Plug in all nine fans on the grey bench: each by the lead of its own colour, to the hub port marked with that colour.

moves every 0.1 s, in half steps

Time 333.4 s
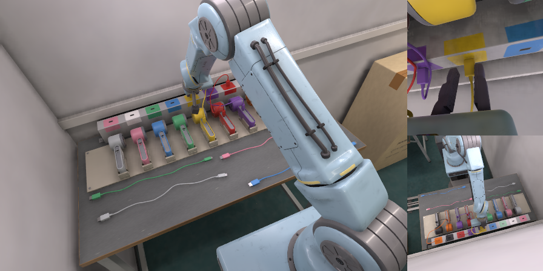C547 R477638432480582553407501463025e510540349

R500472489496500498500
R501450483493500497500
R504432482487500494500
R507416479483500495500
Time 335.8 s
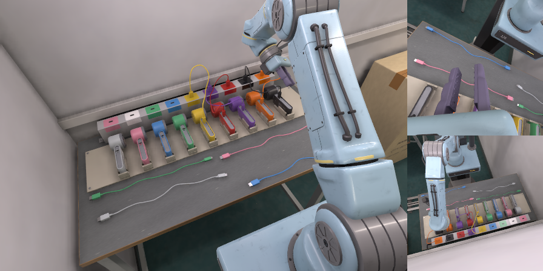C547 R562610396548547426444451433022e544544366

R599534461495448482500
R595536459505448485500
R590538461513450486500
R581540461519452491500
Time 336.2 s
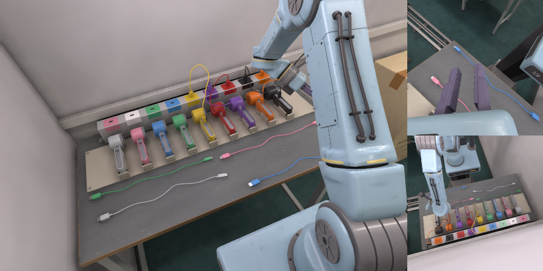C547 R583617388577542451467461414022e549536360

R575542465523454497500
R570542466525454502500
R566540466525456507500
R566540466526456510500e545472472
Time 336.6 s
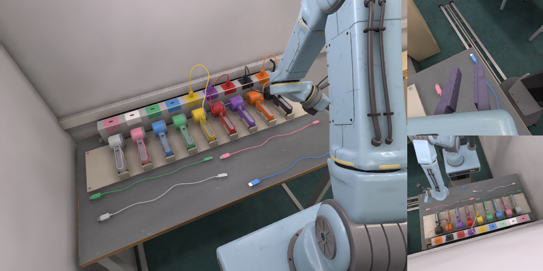C547 R598626380586549489500478403022e556528353

R565540468526456510500e541482481
R555542474520462509500e522496495
R543544477516470509500e522510510
R539544482513474510500
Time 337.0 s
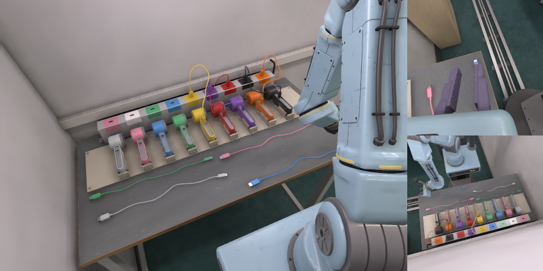C547 R610636374581555519527493404022e563527352

R536556483511476509500
R531572485510480507500
R518566493506486505500
R507546499503492503500
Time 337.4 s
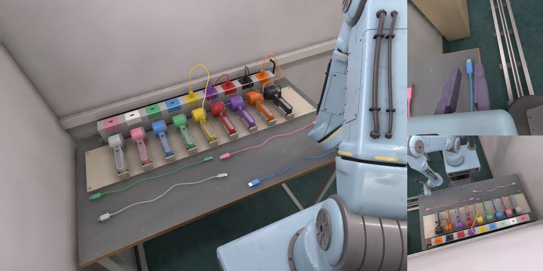C547 R615649371575558532540500408022e573537361

R501524498
R500508500
R500500500
hold
hold
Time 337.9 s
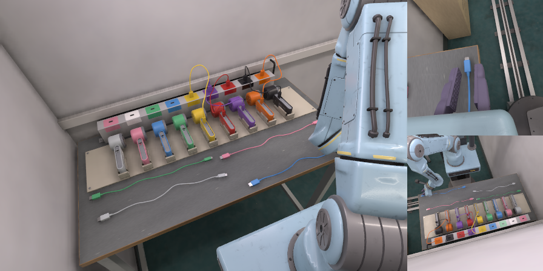C547 R615651371575558533540500408022e574541363

R506508507500502500500
R511518514501504498500
R514526517
R511530514500502500500
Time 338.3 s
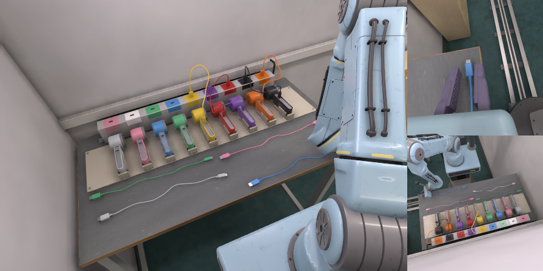C547 R617655374576557532539500408022e575545366

R507526510500502500500
R503522503
R500514500
R500506500500500500497
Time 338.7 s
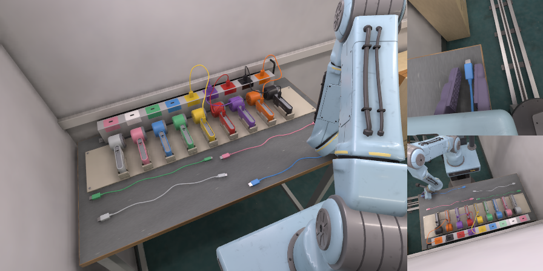C547 R618659375576557531538500407022e576549368

R500506500499500502478
hold
hold
hold
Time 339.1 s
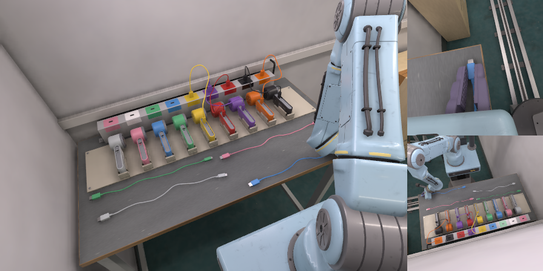C547 R618659375576557531538500407011e576549368

hold
hold
R500494500
R498480499
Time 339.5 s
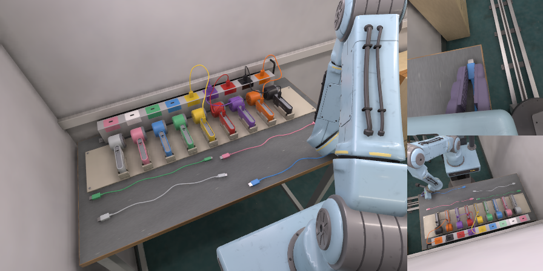C547 R618658375576557531538500407011e576548368

R487456501500504504500
R469442501500510509500
R442448503501516518500
R419462505500520524500
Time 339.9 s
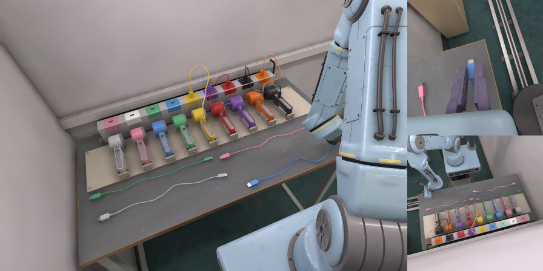C547 R611648375573563526531503405011e572535359

R407472507501524527500e471450457
R401478506505526528500
R401482506507526529500
R399482505507524529500
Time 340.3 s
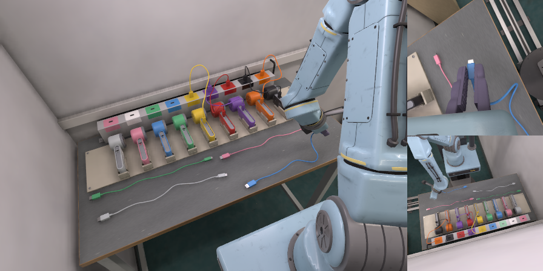C547 R587642377561578515509512401011e566525350

R398480507507524527500
R396480506509524528500
R394482507511524529500
R395482506511524529500
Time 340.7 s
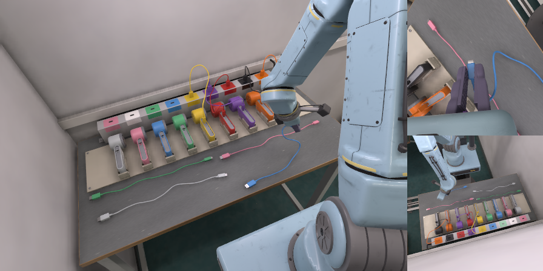C547 R564638378545588512488520403011e561520344

R392484507512526527500e490492487
R392486507512524527500e490496493
R389486508511524529500e486498496
R389486508511524529500
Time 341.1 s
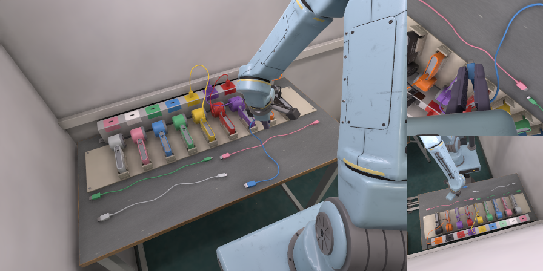C547 R539634380528595514465523409011e558518342

R391490508510524526500
R389492508510522526500
R392494507512522527500
R394494507511524529500
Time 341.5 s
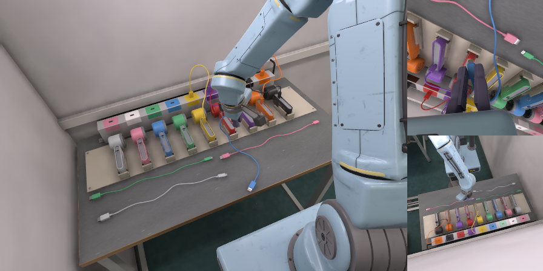C547 R518633382513597518448522418011e552519342

R394496507511524529500e467510510
R394498507512522527500e461512509
R398498507512522527500
R401500506512524527500
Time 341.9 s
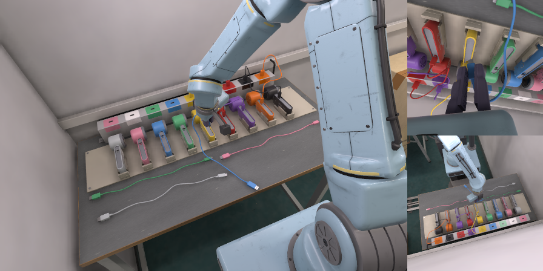C547 R492632384494596527428515432011e543521344

R401500506513524525500
R403498507515524524500
R405498508515524524500e426510480
R409500508516524523500e428514481
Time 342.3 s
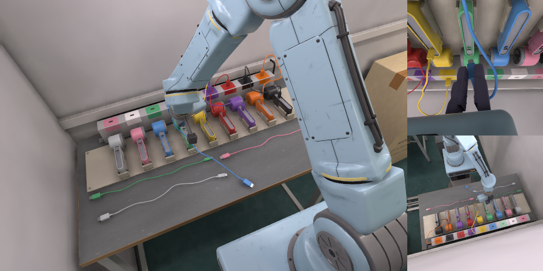C547 R473632385484591538417508445011e527523341

R409504508517526521500e425520482
R415510504518524519500e430526486
R437528505513518515500e439534499
R461542504509512510500
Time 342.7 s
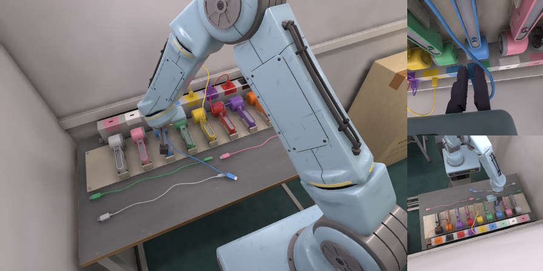C547 R454637387479583552408501461011e512529339

R483536503
R496524500
hold
hold
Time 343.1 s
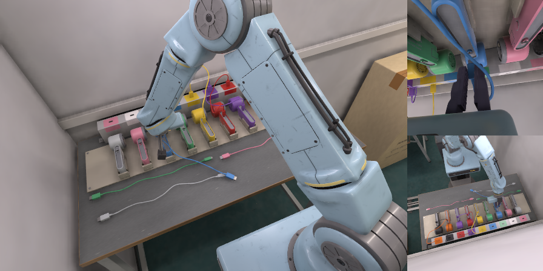C547 R453641387479582553407500463011e508534341

hold
hold
R500506500
R500512500
R500512500501502498500
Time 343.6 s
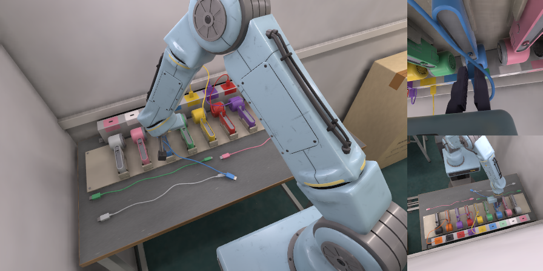C547 R453642387479582553407500463011e508534341

R500510500
R500510500500500500500
R500512500
R500514500
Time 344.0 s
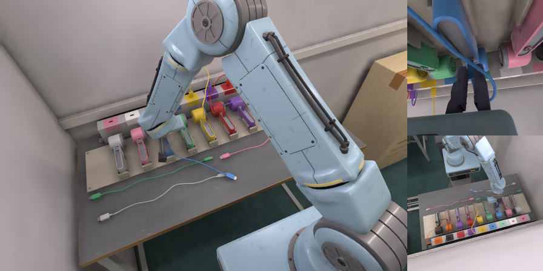C547 R453644387479582554407501463011e507536342

R500520500
R500526500
R502528501
R502528501
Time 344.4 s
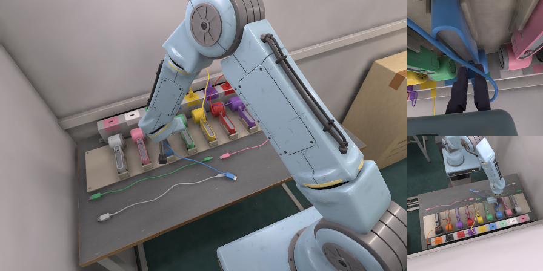C547 R452645387479581555407501463011e506537343

R502524501
R500512500
R500500500
R500496500
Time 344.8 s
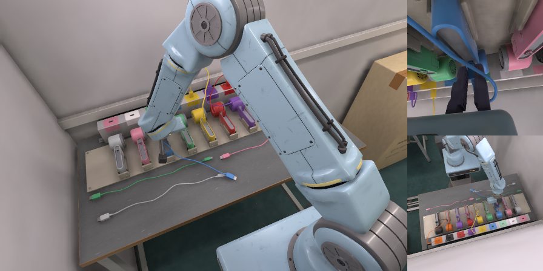C547 R452645387480582554407501463011e506537342

hold
hold
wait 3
R502498501
hold
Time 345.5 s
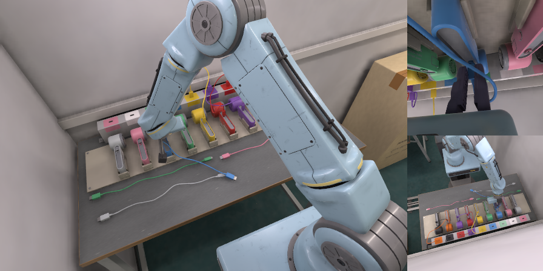C547 R452645387480582553407501463011e506536342

R500498500
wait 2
R500502500
R500506500500500500510
hold
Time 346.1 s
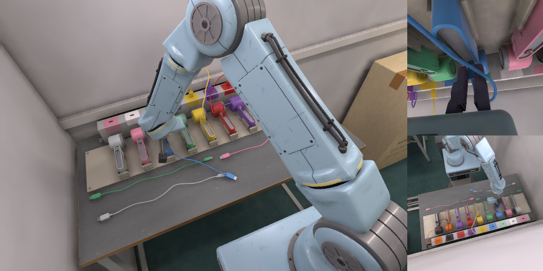C547 R452645387480582553407501463011e506536342

hold
hold
R500498500
R501488494
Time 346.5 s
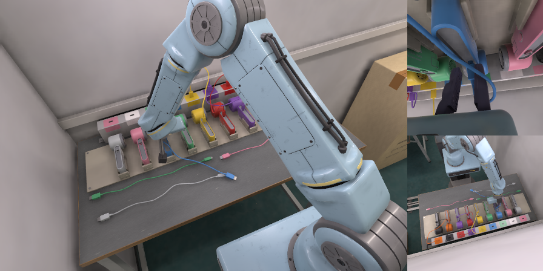C547 R452645387480582553407501463021e506536342

R502472486498500499500
R514448473492500492500
R530432461487500485500e546446470
R552436453484498477500
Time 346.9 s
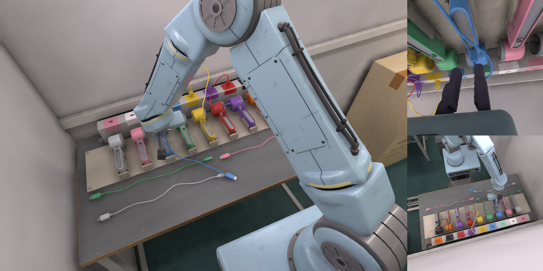C547 R455637383483585550407503463021e512528337

R573454449482498468500
R577468445476498465500
R580478444470496465503
R574490452466494467500
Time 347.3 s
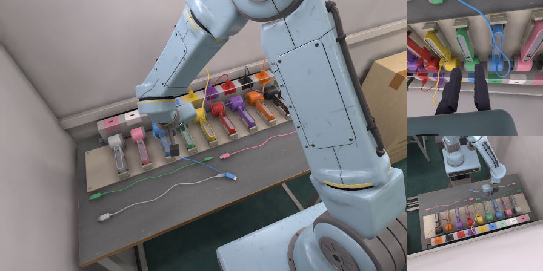C547 R472627370505594534411520459021e523520333

R567498458460492471500
R558504462456490476500
R550508467454488480500
R544512469454486480500e520526548
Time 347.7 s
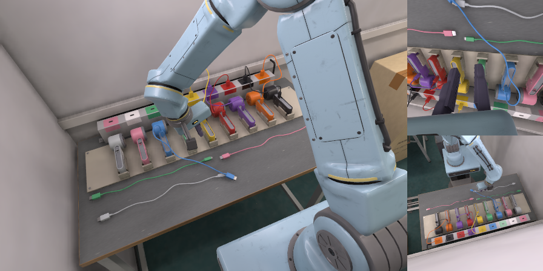C547 R485627361522597505418521447024e529521339

R543516473455486478500e512534551
R539518476457486479500e503538547
R535516476458484477500e494542543
R535518476459482475500
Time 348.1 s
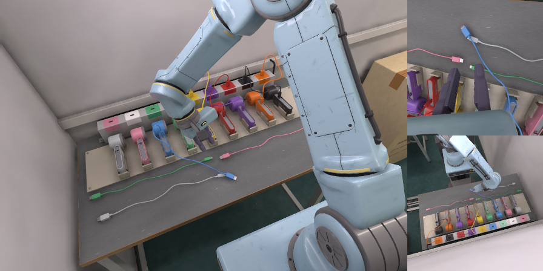C547 R493630356536591480426514434024e530529349

R535522476459480475500
R535530476461480474500
R536542479465480471500
R530558483470482474500
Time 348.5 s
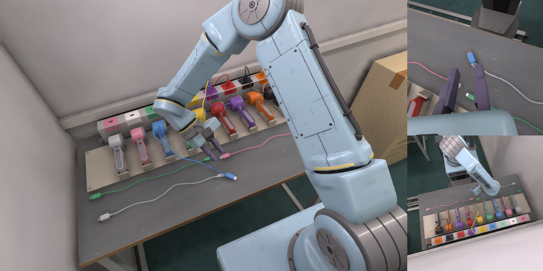C547 R501637350560569460441504419024e524541358

R524570485477486479500
R513560490486492487500
R504544495e487542520
R502522501500498500500
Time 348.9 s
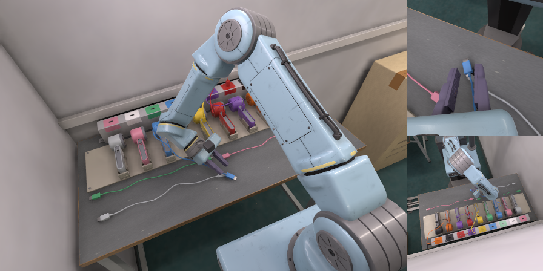C547 R505649348570557457447500415024e517555364

R502508501
hold
hold
R511510500500486500500
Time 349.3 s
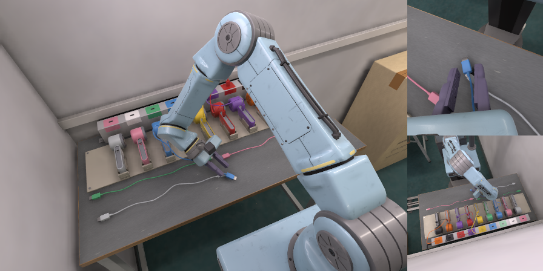C547 R505651348570558457447500415024e517556365

R520520500500474500500
R521528498500470500500
R519532497500472500500
R512528499500484500500
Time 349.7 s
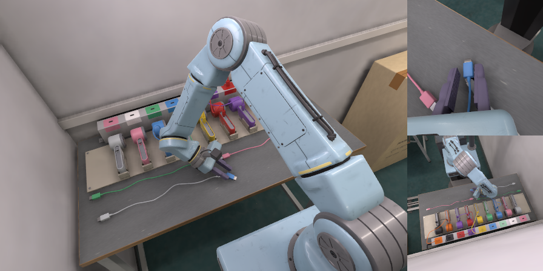C547 R509657347577557472466500406024e512558363

R506522501500494500500
R502512501
hold
R500504500500500500490
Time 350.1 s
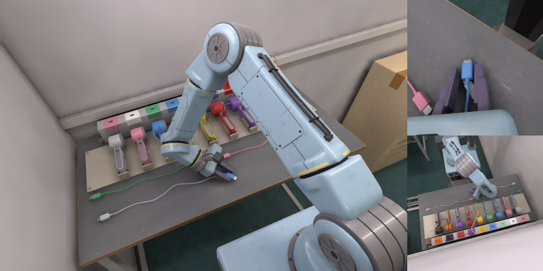C547 R510659347578557474468500405024e511560364

R500504500500500500490
R500504500499500502490
R500504500499500502492
R498504499499500502492
